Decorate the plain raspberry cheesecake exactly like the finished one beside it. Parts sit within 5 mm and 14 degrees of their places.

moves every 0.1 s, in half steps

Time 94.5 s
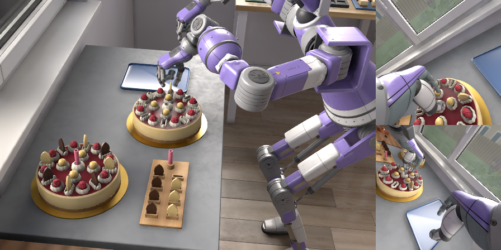C536 R506698649500600500410500456025t515519625i515575626m506543574r490540566e557664729 L491707584500600500598500521013t515473624i515433625m506456571r490460565e550672524

L496502422500462500500m500500502r500500501e523490470
L497504424499464498500m500500502
L496504422499462498500
L496508422498462501500m500500501
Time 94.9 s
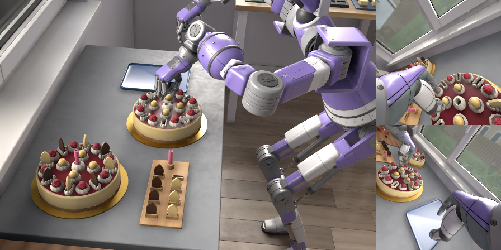C536 R506698649500600500410500456025t515519625i515575626m506543574r490540566e557664729 L490708568500600500588499548013t515473624i515433625m507456573r490460566e555671518

L494508423498464501500m500500501
L496508422500464500500
L497508424500464500500
L496510422498462501500e514498486
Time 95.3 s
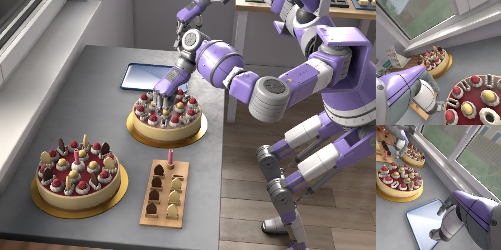C536 R506698649500600500410500456025t515519625i515575626m506543574r490540566e557664729 L489710550500600501571500570013t515473624i515433625m507456574r490460566e559673514

L496512422498462501500
L497512424500464500500
L495512425500464500500
L495514425497464499500
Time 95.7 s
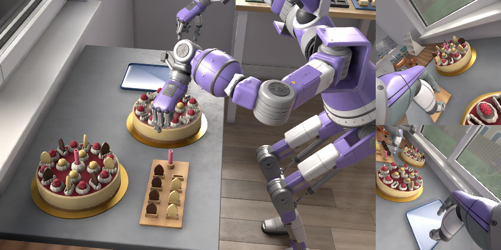C536 R506698649500600500410500456025t515519625i515575626m506543574r490540566e557664729 L489713533500600500548500587013t515473624i515433625m507456574r490460566e561674511

L497516424497464499500
L497518424500462500500e505502496
L497520424500462500500e502500499
L496522427498464501500
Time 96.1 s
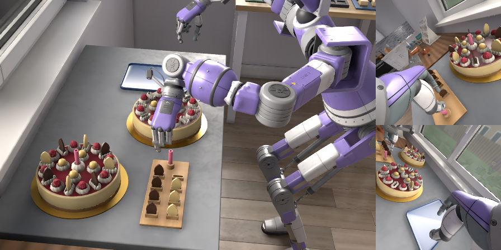C536 R506698649500600500410500456025t515519625i515575626m506543574r490540566e557664729 L488717516501600500521499598013t515473624i515433625m507456574r490460566e562674510

L496528439498470501500
L498530456498478501500
L500518477498488501500
L500506494500496500500
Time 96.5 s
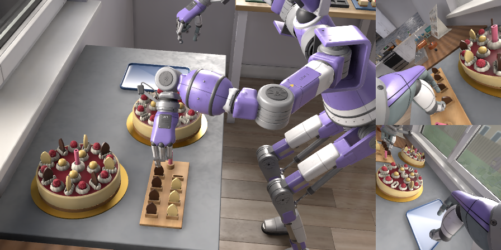C536 R506698649500600500410500456025t515519625i515575626m506543574r490540566e557664729 L487722508500600500507500600013t515473624i515433625m507456574r490460566e562677511

hold
hold
Re498510501 L500514500t500496500i500505500e499514498
L499528498
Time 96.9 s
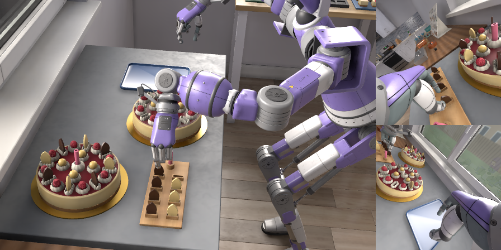C536 R506699650500600500410500456025t515519625i515575626m506543574r490540566e557664729 L488724508501600500507500600010t515471624i515435626m507456574r490460566e561678511

L499530498i500505500
L500524500t500497500i500506500
L500518500t500497500
L500510500t500497500i501506500
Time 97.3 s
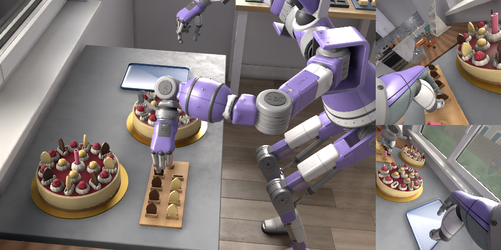C536 R506698650500600500410500456025t515519625i515575626m506543574r490540566e557665729 L487729508500600500507500600003t515467624i516442626m507456574r490460566e562681511

L500504500t500497500i501506500
Lt500497501i501506500
Lt500497500i501505499
Lt500495500
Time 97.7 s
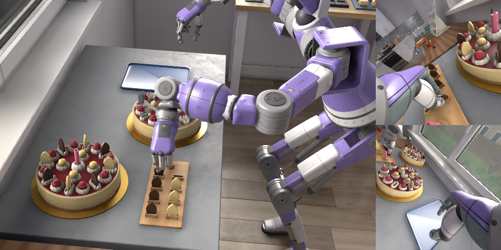C536 R506698649500600500410500456025t515519625i515575626m506543574r490540566e557665729 L487729508500600500507500600000t515465625i517447626m507456574r490460566e562681511

Lt500497499i500504499
L500498500t501494498i501507498m500500498r500500498
L500484500m500500497r500500497
L500466504i501507498m500500497r500500497
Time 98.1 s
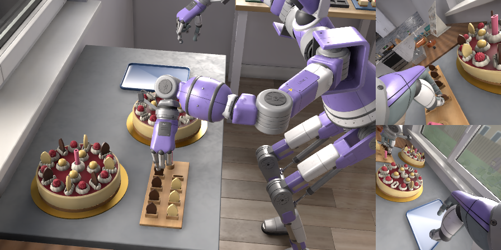C536 R506698649500600500410500456025t515519625i515575626m506543574r490540566e557665729 L487727508500600500507500600000t515464624i517448626m507456572r490460563e562681511

L498444518500504500500m500500497r500500497
L495432536500512500500m500500497
L491438561500516500500e485468512
L489450583500520500500m500500498r500499498
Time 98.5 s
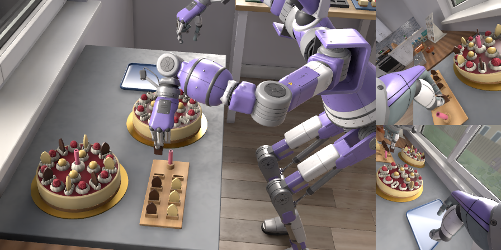C536 R506699649500600500410500456025t515519625i515575626m506543574r490540566e557665729 L486714518500600500517500599000t515464624i517448626m507456568r490460561e560675512

L486462593500522500500e472476528
L485470596500522500500e472460532
L486478599500522500500e471448537
L487482597502522499500e472456538
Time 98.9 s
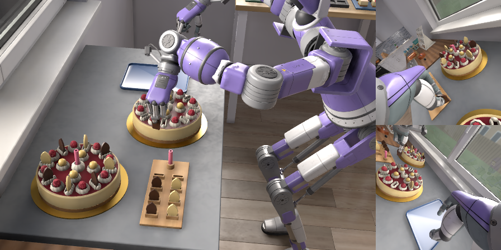C536 R506698650500600500410500456025t515519625i515575626m506543574r490540566e557665729 L483707540500600499533501594000t515464624i517448626m507456567r490459560e554667519

Re500502500 L486484597502522499500e472458545
L486488599500522500500e473468547
L486490599500522500500e472482549
L484494600502524499500
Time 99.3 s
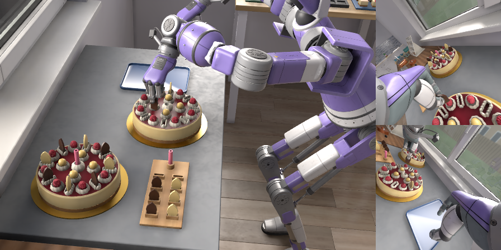C536 R506698649500600500410500456025t515519625i515575626m506543574r490540566e557665729 L480705562500600499549500587000t515464624i517449626m507456567r490459560e547660530

L484498600502524499500
L486502597500522500500
L486506597500522500500e476496560
L487512595501522502500
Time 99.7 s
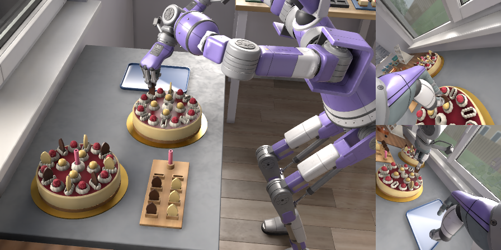C536 R506698649500600500410500456025t515519625i515575626m506543574r490540566e557665729 L477706584500600499564500577000t515464624i517449626m507456567r490459560e541660543

L489522579501518502500
L494528552500512500500
L495518527502508499500
L499506509
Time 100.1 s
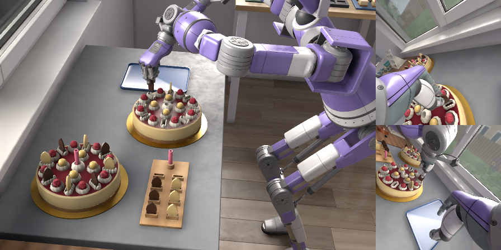C536 R506698650500600500410500456025t515519625i515575626m506543574r490540566e557665729 L475710594501600500570500572000t515464624i517449626m507456567r490459560e538663551

hold
hold
L499502498
L500504496500502500500
L500508496500506500500
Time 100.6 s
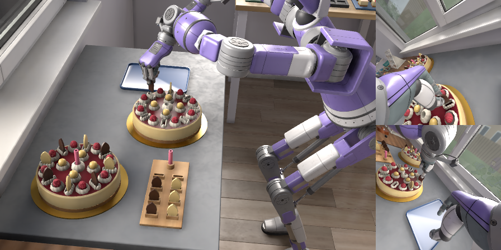C536 R506698650500600500410500456025t515519625i515575626m506543574r490540566e557665729 L475710594500600500570500571000t515464624i517449626m507456567r490459560e538663550

L499510496
L499510498
L500510500
L500510500
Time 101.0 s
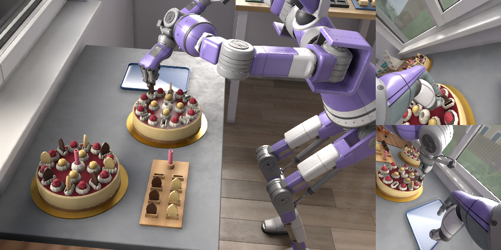C536 R506698650500600500410500456025t515519625i515575626m506543574r490540566e557665729 L475713593500600500572500570000t515464624i517449626m507456567r490459560e538664549

L500510500
L500510500
L500510500
L500510500
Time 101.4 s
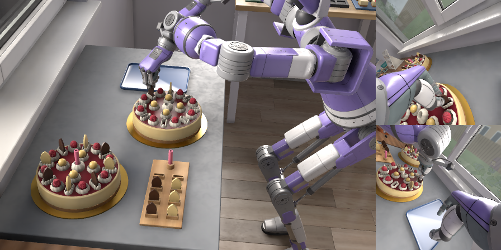C536 R506698650500600500410500456025t515519625i515575626m506543574r490540566e557665729 L475715593500600500572500570000t515464624i517449626m507456567r490459560e538665549

L500510500
L502510499
hold
hold
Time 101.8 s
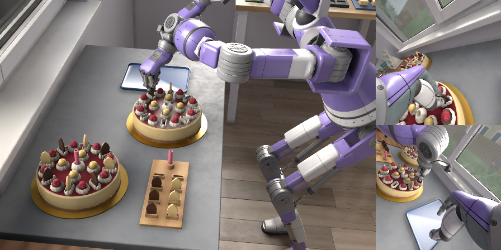C536 R506698649500600500410500456025t515519625i515575626m506543574r490540566e557665729 L476717593500600500572500570000t515464624i517449626m507456567r490459560e538666549

hold
L498502501t500497499i500503499
Lt501500500i500499500
L501502502t500501500
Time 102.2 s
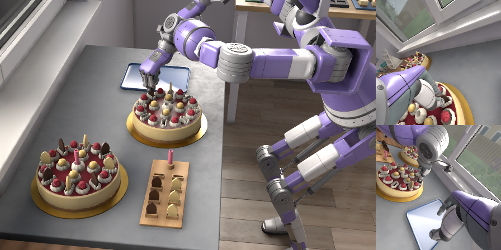C536 R506698649500600500410500456025t515519625i515575626m506543574r490540566e557665729 L475717593500600500572500570000t515465625i517449626m507456567r490459560e538666549

Lt500501500i499498501
Lt500501500i499496501
L500496500t500502500i499495501
L501472497t500508500i498485501m500500503r500501502
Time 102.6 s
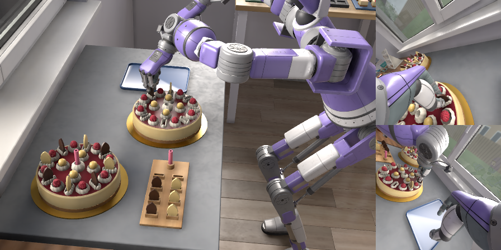C536 R506698649500600500410500456025t515519625i515575626m506543574r490540566e557665729 L475717593500600500572499570002t515467625i516446626m507456567r490459560e538666549

L501450487500496500500t500509500i499487500m500501505r500501504e506468493
L505456451498490501500t500505500i499489500m500500502r500501505e511468472
L509474415498482501500t500500499i500497499m500500502r500500504
L511490400500478500500t500498500m500500502
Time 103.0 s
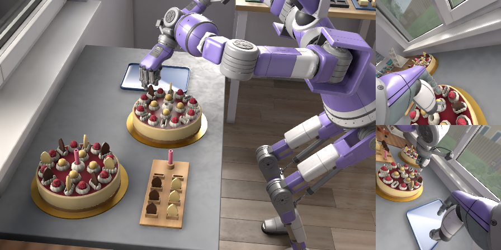C536 R506699650500600500410500456025t515519625i515575626m506543574r490540566e557665729 L477709583500600499566500575015t515474624i515433626m507456571r490460565e541662543

L510496398502478499500t500499500
L512504395500478500500m500500502r500500501e530502437
L512506397500478500500e531500441
L512506397499478498500e531504447
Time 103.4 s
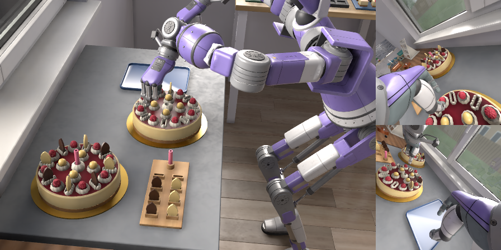C536 R506698649500600500410500456025t515519625i515575626m506543574r490540566e557665729 L479708560500600500553500585013t515473624i515433626m507456574r490460566e547662529

L512510397499478498500e531508452
L512510397498478501500e532506456
L512512395498478501500
L510514398500478500500
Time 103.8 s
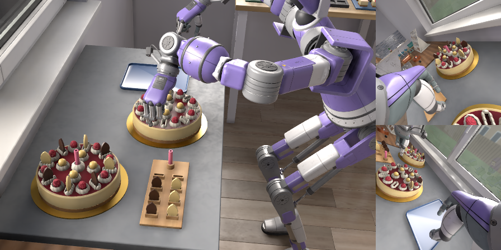C536 R506698650500600500410500456025t515519625i515575626m506543574r490540566e557665729 L482711537500600500537500593014t515473624i515433626m507456574r490460566e555664519

L511516400500478500500
L511518400500478500500
L511520400500478500500e523506476
L511522400498480501500e524506478
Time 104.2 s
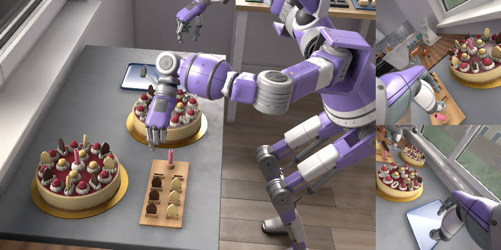C536 R506698649500600500410500456025t515519625i515575626m506543574r490540566e557665729 L484715514500600501521499598014t515473624i515433626m507456574r490460566e561667512

L511524404498480501500e517512483
L510530419500482500500e513512489
L507528444500486500500e507510495
L504520471e499512498
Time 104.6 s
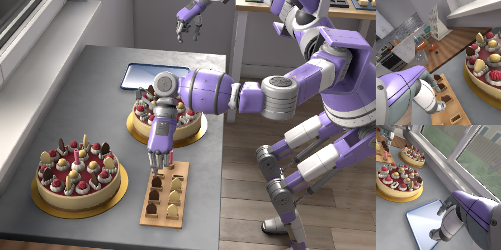C536 R506698649500600500410500456025t515519625i515575626m506543574r490540566e557664729 L486720497500600501508499600014t515473624i515433626m507456574r490460566e563669510

Le499510498
L500500500
hold
hold
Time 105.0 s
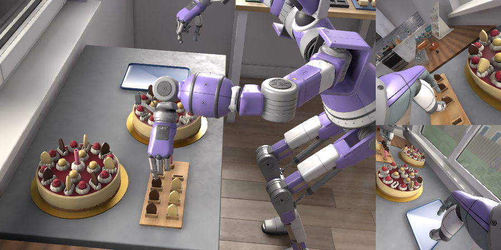C536 R506698650500600500410500456025t515519625i515575626m506543574r490540566e557665729 L487722496500600500507500600014t515473624i515433626m507456574r490460566e563670509

hold
L499514498t500495500i500506500
L501528497
L501532497t500495500i500507500
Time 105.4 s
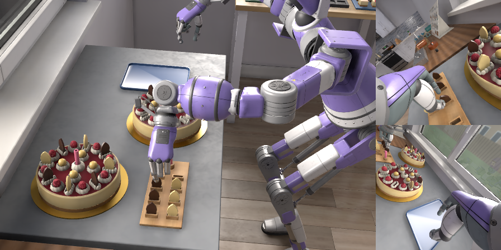C536 R506698649500600500410500456025t515519625i515575626m506543574r490540566e557665729 L487726496500600500507500600007t515469625i515438626m507456574r490460566e563671509

L500526500t500495500i501507500
L500516500t500495500i501507500
L500510500t500495500i501507500
Lt500495500i501506499
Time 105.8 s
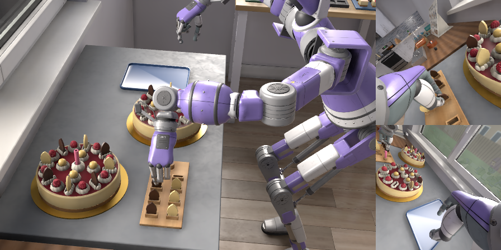C536 R506698649500600500410500456025t515519625i515575626m506543574r490540566e557665729 L487729495500600500507500600000t515464625i516446626m507456574r490460566e563673509

Lt500495500
Lt501496498i501505498r500500499
Lt501495498i501507498m500500497r500500497
hold
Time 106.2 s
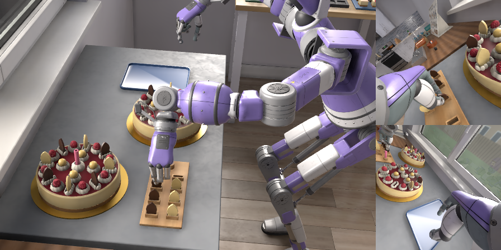C536 R506698649500600500410500456025t515519625i515575626m506543574r490540566e557665729 L487729495500600500507500600000t515463624i516447626m507456572r490460564e563673509

L500498500m500500497r500500497
L500482500t500495498m500500497r500500497
L499462503500502500500
L502446516500514500500m500500497r500499498e514470492
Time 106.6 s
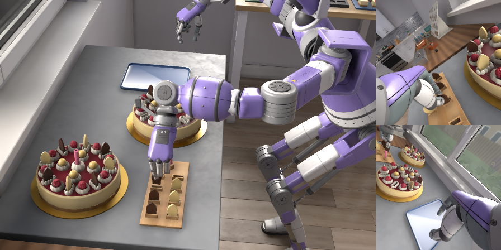C536 R506698649500600500410500456025t515519625i515575626m506543574r490540566e557665729 L487724496500600500509500600000t515463624i517447626m507456569r490459561e563672509

L508444531500528500500
L510452543500536500500
L510468550500536500500
L511472556500538500500
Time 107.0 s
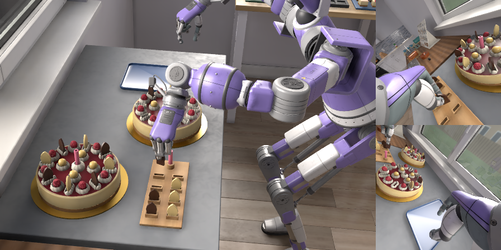C536 R506699649500600500410500456025t515519625i515575626m506543574r490540566e557664729 L489714506500600500535501594000t515463624i517447626m507456567r490459560e569667505

L511476558502538499500
L511480556502538499500
L511484558500538500500
Re500502500 L513488557500536500500e514490492
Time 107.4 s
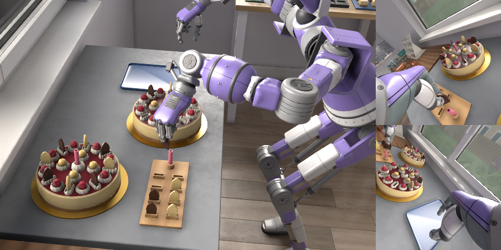C536 R506698649500600500410500456025t515519625i515575626m506543574r490540566e557664729 L491710519499600499561501579000t515463624i517447626m507456567r490459560e573666503

L513488557502538499500
L511488558502538499500
L511490556502538499500
L511490558499538498500
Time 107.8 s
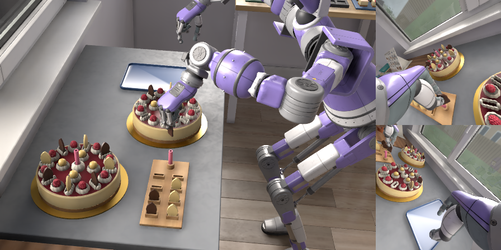C536 R506698649500600500410500456025t515519625i515575626m506543574r490540566e557664729 L494707531500600500581500558000t515463624i517447626m507456567r490459560e576665502

L512490560500538500500
L511492558502538499500
L512494555502538499500
L511496558502538499500e501492502
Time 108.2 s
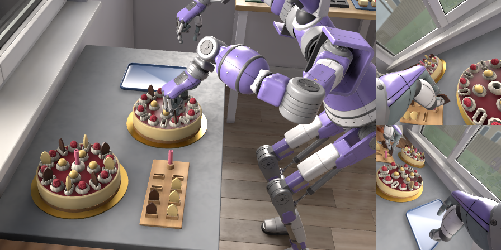C536 R506698649500600500410500456025t515519625i515575626m506543574r490540566e557664729 L497706544500600500595500532000t515463624i517447626m507456567r490459560e576665501

L511496558500536500500
L512494560500538500500
L512496560502538499500
L513498557502538499500
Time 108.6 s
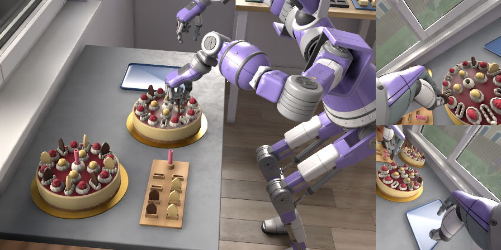C536 R506698650500600500410500456025t515519625i515575626m506543574r490540566e557665729 L499705557500600500600500504000t515463624i517447626m507456567r490459560e575664502

L511498558502538499500
L511500558500538500500t502495499i501505498
L512500560500538500500
L513500557502536499500e486494509
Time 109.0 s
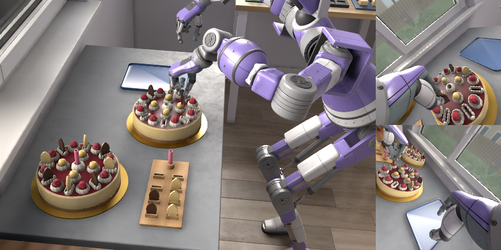C536 R506698650500600500410500456025t515519625i515575626m506543574r490540566e557665729 L502705571500600500597500475000t516463624i517447626m507456567r490459560e572664504

L511502556502536499500
L511504558500538500500
L512506560500538500500
L511508558502538499500
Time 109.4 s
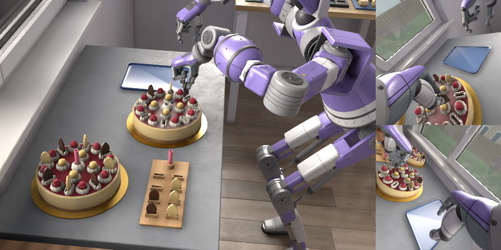C536 R506698649500600500410500456025t515519625i515575626m506543574r490540566e557665729 L505706583500600499586500449000t516463624i517447626m507456567r490459560e567664507

L511512556502538499500
L510520548502532499500
L508522533500524500500e486506509
L505514518500514500500
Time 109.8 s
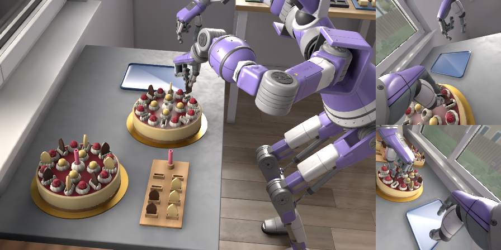C536 R506698649500600500410500456025t515519625i515575626m506543574r490540566e557665729 L507709592500600499572499431000t516463624i517447626m507456567r490459560e562666511

L500504506
L500502500
hold
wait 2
L499502498500502500500
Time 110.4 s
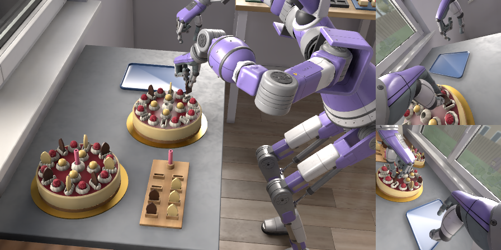C536 R506698650500600500410500456025t515519625i515575626m506543574r490540566e557665729 L507710593500600500572500430000t516463624i517447626m507456567r490459560e562666511

L499506496500504500500
L499510496500504500500
L499512498500504500500
L499512498
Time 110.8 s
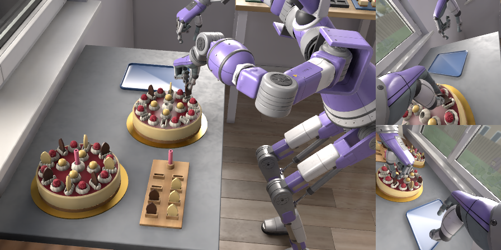C536 R506698650500600500410500456025t515519625i515575626m506543574r490540566e557665729 L506712592501600500570499428000t516463624i517447626m507456567r490459560e562667511

L500510500
L500510500
L500512500
L500512500
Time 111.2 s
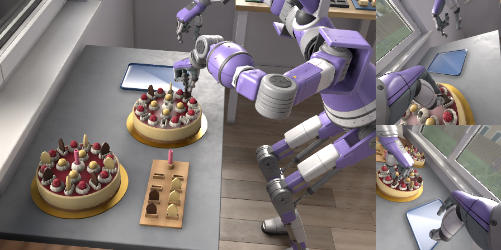C536 R506698650500600500410500456025t515519625i515575626m506543574r490540566e557665729 L506714592501600500570500428000t516463624i517447626m507456567r490459560e562668511

L500512500
L500510500
hold
hold
